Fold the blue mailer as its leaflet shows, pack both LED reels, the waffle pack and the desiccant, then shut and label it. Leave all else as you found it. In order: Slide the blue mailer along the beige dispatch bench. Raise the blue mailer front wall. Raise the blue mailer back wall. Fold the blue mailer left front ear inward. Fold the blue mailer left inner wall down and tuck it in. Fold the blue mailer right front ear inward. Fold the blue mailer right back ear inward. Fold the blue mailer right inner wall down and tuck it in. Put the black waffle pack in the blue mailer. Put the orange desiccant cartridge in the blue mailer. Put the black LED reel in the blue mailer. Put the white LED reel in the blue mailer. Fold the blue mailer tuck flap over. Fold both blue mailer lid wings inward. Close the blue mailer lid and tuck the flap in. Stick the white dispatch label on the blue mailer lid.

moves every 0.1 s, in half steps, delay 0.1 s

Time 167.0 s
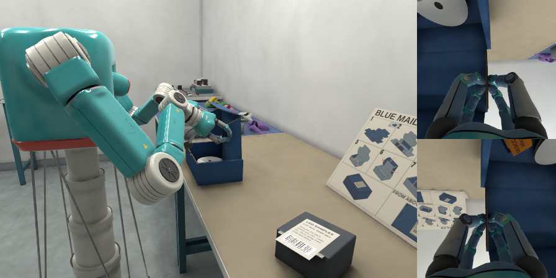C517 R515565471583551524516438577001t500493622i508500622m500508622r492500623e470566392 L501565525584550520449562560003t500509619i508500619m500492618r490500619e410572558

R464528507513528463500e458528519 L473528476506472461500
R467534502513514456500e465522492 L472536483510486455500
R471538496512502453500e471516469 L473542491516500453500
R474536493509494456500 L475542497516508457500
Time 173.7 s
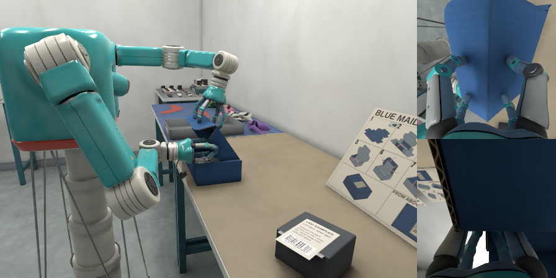C517 R506576470598502522487427567003t500492622i508500623m500508623r492500623e460572386 L500556494470595492547522585092t500553623i553500623m500447623r448500623e464501549

Rt500497500i502500500m500502500r498500500
Rt500497500i503500500m500503500r497500500
Rt500493500i507500500m500507500r493500500
Rt500489500i511500500m500511500r489500500
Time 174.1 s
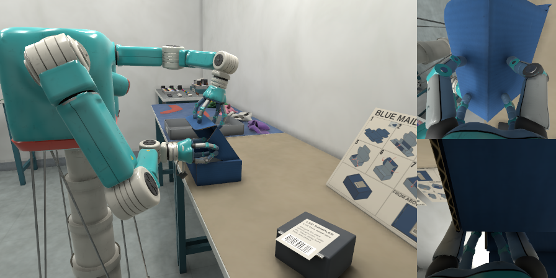C517 R507576470598502522487427567010t500488623i512500623m500512623r488500623e460572386 L500556494470595492547522585092t500553623i553500623m500447623r448500623e464501549

Rt500489500i509500501m500509501r489500500
Rt500491500i505500501m500505501r494500500
Rt500499500r498500500
R493496498t500496500i507500500m500507500r494500500
